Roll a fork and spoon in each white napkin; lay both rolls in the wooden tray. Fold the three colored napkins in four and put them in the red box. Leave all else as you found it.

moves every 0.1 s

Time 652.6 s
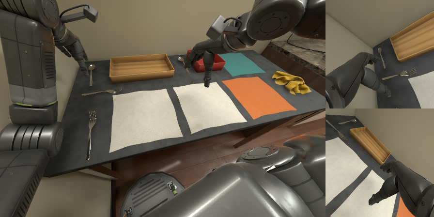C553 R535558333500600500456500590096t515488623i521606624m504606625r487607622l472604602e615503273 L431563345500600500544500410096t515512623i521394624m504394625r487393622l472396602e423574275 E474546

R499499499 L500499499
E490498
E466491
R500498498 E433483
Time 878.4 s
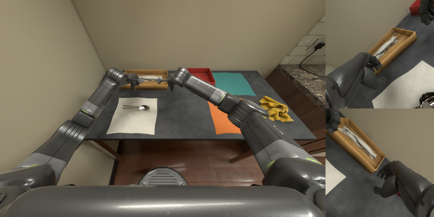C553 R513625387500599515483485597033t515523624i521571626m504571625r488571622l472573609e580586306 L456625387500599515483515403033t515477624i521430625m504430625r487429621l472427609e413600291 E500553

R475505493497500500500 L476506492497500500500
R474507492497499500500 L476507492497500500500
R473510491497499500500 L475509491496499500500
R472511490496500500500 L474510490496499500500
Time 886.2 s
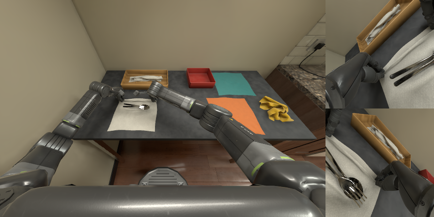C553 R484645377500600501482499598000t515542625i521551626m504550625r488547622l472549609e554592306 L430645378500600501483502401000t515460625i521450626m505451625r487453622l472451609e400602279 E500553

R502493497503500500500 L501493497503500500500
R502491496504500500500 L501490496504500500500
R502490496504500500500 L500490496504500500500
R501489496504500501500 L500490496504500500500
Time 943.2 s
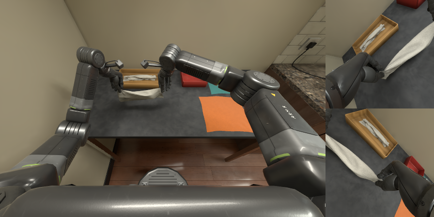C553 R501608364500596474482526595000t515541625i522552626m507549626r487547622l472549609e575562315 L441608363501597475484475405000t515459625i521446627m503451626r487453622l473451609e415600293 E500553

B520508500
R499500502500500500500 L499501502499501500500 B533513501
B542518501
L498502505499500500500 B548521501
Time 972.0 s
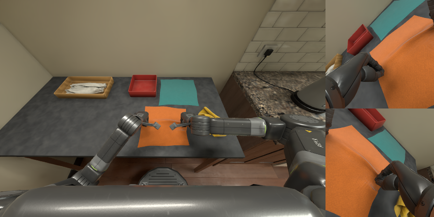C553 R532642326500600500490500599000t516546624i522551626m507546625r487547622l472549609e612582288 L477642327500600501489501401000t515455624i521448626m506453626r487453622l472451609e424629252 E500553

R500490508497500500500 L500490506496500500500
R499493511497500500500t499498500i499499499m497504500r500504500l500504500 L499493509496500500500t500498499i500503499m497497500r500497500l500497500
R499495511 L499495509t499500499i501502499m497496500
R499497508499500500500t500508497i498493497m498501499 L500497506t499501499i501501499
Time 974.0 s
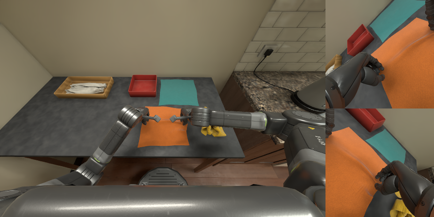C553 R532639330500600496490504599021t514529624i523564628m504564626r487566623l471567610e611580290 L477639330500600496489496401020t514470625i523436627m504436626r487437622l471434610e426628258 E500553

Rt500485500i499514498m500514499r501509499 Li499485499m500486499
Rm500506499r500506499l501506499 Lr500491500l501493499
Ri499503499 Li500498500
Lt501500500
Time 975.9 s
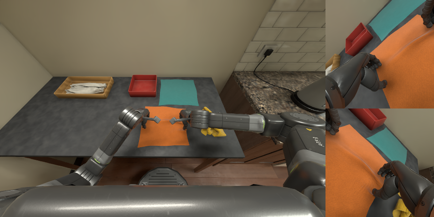C553 R532643330500600496490504599050t515515624i521579626m504579625r487580621l473582609e611582290 L477643331500600496489496401049t515485624i521421625m504421625r487420622l472419609e426628257 E500553

R499506499 L500506500
hold
hold
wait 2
R500501499 L500501500
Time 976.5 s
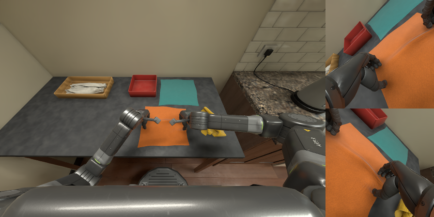C553 R532645329500600496490504599050t515515624i521579626m504579625r487580621l473582609e611583289 L477644331500600495489495401049t515485624i521421625m504421625r487420622l472419609e425628256 E500553

R500502499 L500502500
R500503499 L500503499
R500503499 L499503499
R500504499i500501500 L499503499
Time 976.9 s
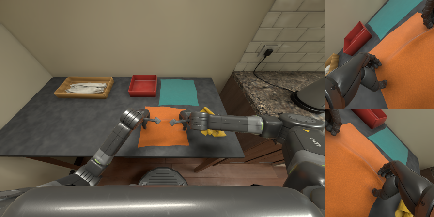C553 R532645330500600497490503599049t515515624i521578625m504579625r487580621l473582609e611583289 L477645331500600496489496401049t515485624i521421625m504421625r487420622l472419609e425628256 E500553

hold
R500503499
Rm500501501
Ri500502500 Lm500499501
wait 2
Li501500501
L500503499500500500500
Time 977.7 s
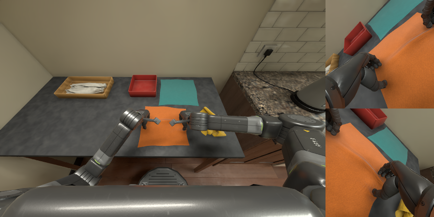C553 R532645330500600497490503599050t515514624i521579625m504579625r487580621l473582609e611583289 L477645331500600496489497401049t515485624i521421625m504421625r487420622l472419609e425628256 E500553

R500503499501500500500 L500504499502500500500
Rm500502501 L499504499502500500500
R500504499501500500500 L499503499
hold
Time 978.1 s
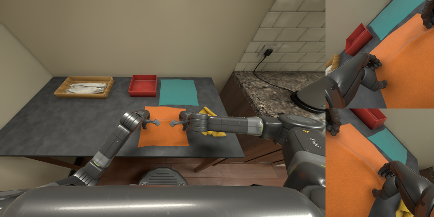C553 R532645330500600500490500599050t515514624i521580625m504579625r487580621l473582609e611584289 L477645331501600500489500401049t515485624i521421626m504421625r487420622l472419609e425628254 E500553

Ri500499500 Li500499500m499499501
L500504500
hold
L499504500499500500500
Rt500500501
Rm500503502 Li500499500
Li500499499
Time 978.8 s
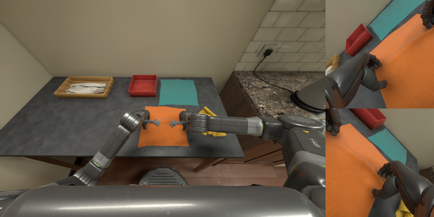C553 R531645330500600500490500599050t515515625i521579625m504579625r487580621l473582609e611584289 L477645331501600500489501401049t515485624i521421626m504421625r487420622l472419609e425628254 E500553

Lm500498501
hold
L499504500499500500500i500500501
hold
Rm500504501 Li500501500m501498501
Rt499500499 L499503500499500500500
L499504500m501497501
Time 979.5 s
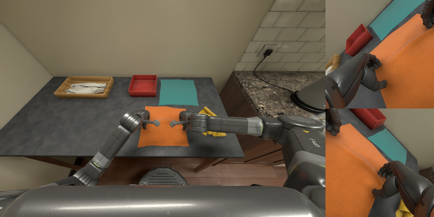C553 R532645330500600500490500599050t515515624i521579625m504579625r487580621l473582609e611584289 L477645331501600501489501401049t515485624i521421625m504421625r487420622l472419609e424629254 E500553

Lt500501501
Lm500497501
hold
Rt501500500 L499504500
hold
Rm500504501 Lt500502500
Rt500505500i500495500m500496500r500495500l500496500 Lt500496500i500505500m500505500r500505500l500505500
hold
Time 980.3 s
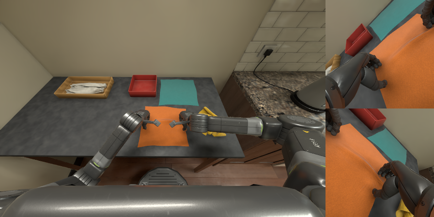C553 R531645330500600500490500599048t515515624i521578625m504579625r487579622l473581609e611584289 L477645331501600501489501401048t515485625i521422625m504421625r487421622l472420609e424628254 E500553

Ri500495500m500495500r500495500l500496500 Lt500495500i500505500m500505500r500505500l500505500
Rt500504500i500495500m500496500r500495500l500496500 L499503500t500495500i500505500m500505500r500505500l500505500
Ri500495500m500496500r500495500l500496500 Lt500495500i500505500m500505500r500505500l500505500
Rt500504500i500495500m500496500r500495500l500496500 Lt500495500i500505500m500505500r500505500l500505500
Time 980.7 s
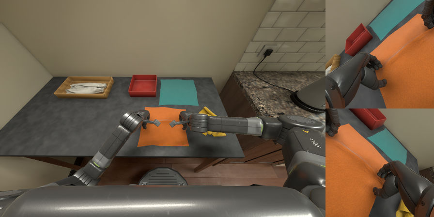C553 R531645330499600500490500599038t515519624i521572625m504573625r487572622l473575609e611584289 L477645331501600500489500401038t515482625i521429625m504428625r488429622l472427609e424628254 E500553

Ri500495500m500496500r500495500l500496500 Lt500495500i500505500m500505500r500505500l500505500
Rt500504500i500495500m500496500r500495500l500496500 Lt500494500i500505500m500505500r500505500l500505500
Rt500504500i500496500m500496500r500495500l500495500 Lt501494499i500505500m500505500r500506500l501505500
Rt500504500i500496500m500496500r500495500l500495500 L499504501t501493499i500505500m500505500r500506500l501506500
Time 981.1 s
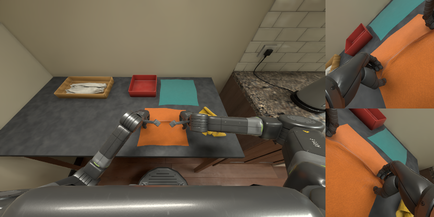C553 R531645330499600500490500599030t515523624i521567625m504568625r487565622l472570609e611584289 L477645331501600500489500401028t514478625i521435625m504434625r488435622l472433609e424628254 E500553

Rt500504500i500496500m500496500r500495500l500495500 Lt501493500i500505500m500505500r500506500l500505500
Rt500504500i500496500m500496500r500495500l500494500 Li500505500m500505500r500506500l500505500
Rt500504500i500496500m500496500r500495500l500494500 Lt500495500i500505500m500505500r500506500l500505500
Rt500505500i500496500m500496500r500495500l500494500 Lt500494500i500505500m500505500r500506500l500505500
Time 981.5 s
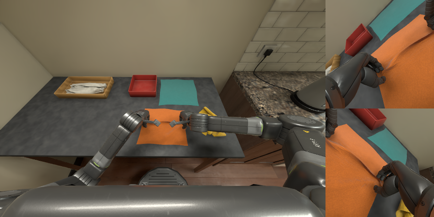C553 R531645330499600499490501599023t515525624i521563625m504563625r487560622l472564609e611584289 L477645331501600500489500401018t515473625i521440625m504440625r487442622l472439609e424628254 E500553

R500503500t500505500i500496500m500496500r500495500l500494500 L499503500t500494500i500505500m500505500r500506500l500505500
Rt501505500i500495500m500496500r500495500l500494500 Lt500493500i500506500m500505500r500506500l500506500
Rt501506500i500495500m500496500r500495500l500494500 Lt500492500i500506500m500505500r500506500l500506500
Rt500505500i500495500m500496500r500495500l501494500 Lt500492499i500507499m500505500l500506500
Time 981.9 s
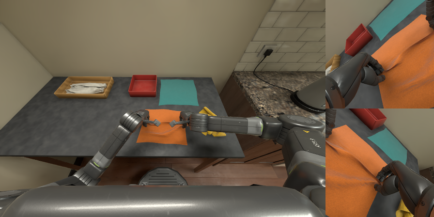C553 R531645330499600499490501599012t515531624i521557625m504558625r487553622l472555610e611584289 L477645331501600500489500401006t515467625i521446626m504446625r487450622l472447610e424628254 E500553

Rt500506500i500495500m500496500r500495500l501494500 L499504500t500491499i500507498m500505500
Rt500506500i500495500m500496500r500496500 Lt500490499m500505500
Rt500506500i500495500m500496501
Rt500507500i500494499m500495500 Lt501488496i499506498m500503498
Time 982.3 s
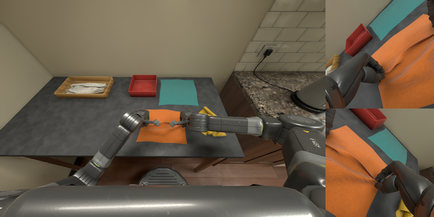C553 R531645330499600499490501599003t515535625i521552626m504554626r487547622l473549610e611584289 L477645331501600500489500401000t514464626i522450626m504451626r487453622l472451609e424629254 E500553

Rt500502499m500494499 L498504501t503474490i498513495m500507496
Rt500506498i500497499m500498499 L498503501t505463482i497519491m501510494
Rt502519494i498490497m500496498 Lt505460480i497520490m501511494
Rt504532487i498484493m501493496 L499503501
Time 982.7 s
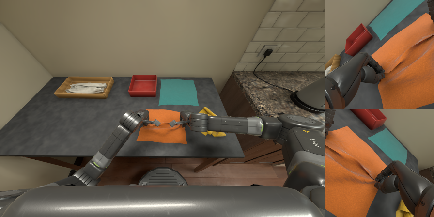C553 R531645330499600499490501599001t515535625i522550626m504551626r487547622l473549610e611584289 L477645331501600500489500401000t515463625i522451625m506450626r487453622l472451609e424628254 E500553

Rt505540481i497479490m501490495
Ri499479490
Rt506539480 L499504500
hold
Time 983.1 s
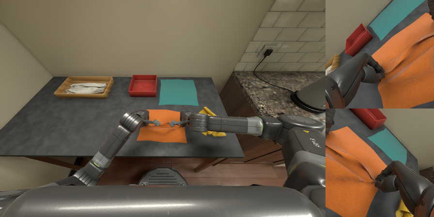C553 R531645330499600499490501599000t514537625i521550625m503552626r487547622l473549610e611584289 L477645331501600501489501401000t516462625i522451625m508450626r487453622l472451609e424628254 E500553

Rt506539480
hold
Rm501489494
L499503501
R501503500
hold
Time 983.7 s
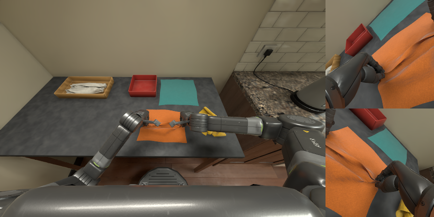C553 R531645330499600499490501599000t514537625i521550626m502551626r487547622l473549610e611584289 L477645331501600500489500401000t516462625i522451625m508450626r487453622l472451609e424628254 E500553

Ri497478489 L499504500
hold
R501504500t506539480
L499503501
hold
hold
L499504500
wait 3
R501498500 L499499500
R501493500 L499493500
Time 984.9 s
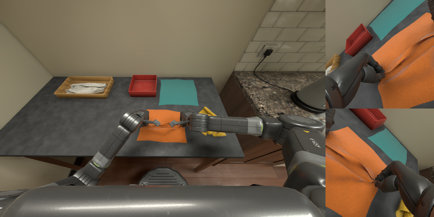C553 R532645329500600499490501599000t514537625i522550626m501552626r487547622l473549610e611584289 L477645331501600500489500401000t516462625i522451625m508450626r487453622l472451609e424628254 E500553

R500487500t505539480 L499488501500499500500t504462480
R499484500 L500484500
R499482500501501500500m504488494 L500482499
R500481499 L500481499
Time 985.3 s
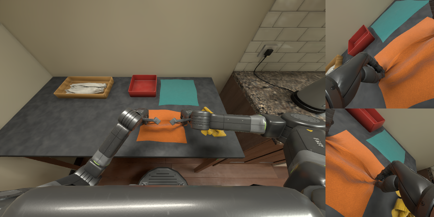C553 R532640329500600499490501600000t514538625i522551626m503553627r487547622l473549610e612582289 L477640331501600500490500401000t516461625i522451625m508450626r487453622l472451609e425628256 E500553

R500480500 L499480500500499501500
R500479500500501500500m500487493 L499479499
R499477500 L499476499
R500476498e501487505 L499476498500499500500
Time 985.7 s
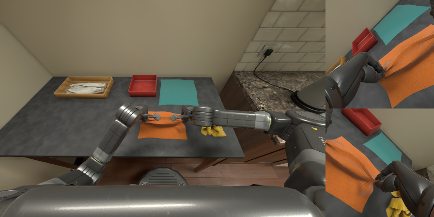C553 R532632329499600500492500600000t515538625i522551626m507553627r487547622l473549610e612579290 L476632330500600500491500400000t516461625i522451625m508450626r487453622l472451609e427627261 E500553

R500475497500501499500 L499475497
R500475497 L499476496499499500500
R499476496500501500500 L499476495
R500478496 L499478495500499500500
